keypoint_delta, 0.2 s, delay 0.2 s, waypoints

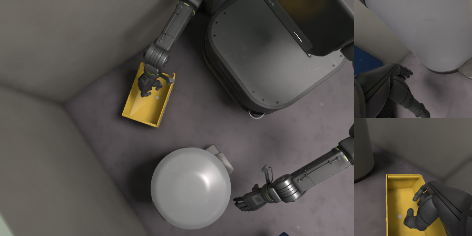R -87 1063 212, 29 95 -12, -84 20 -50, 11, tips 15 23 90, 14 56 92, 5 37 62, -8 34 55, -18 33 50. L 267 1065 -180, 0 100 0, 81 0 58, 81, tips 13 10 103, 18 -89 104, 3 -90 105, -11 -90 102, -24 -88 86. Camera 1225, 0 99 10, 100 0 0

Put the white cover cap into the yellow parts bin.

done
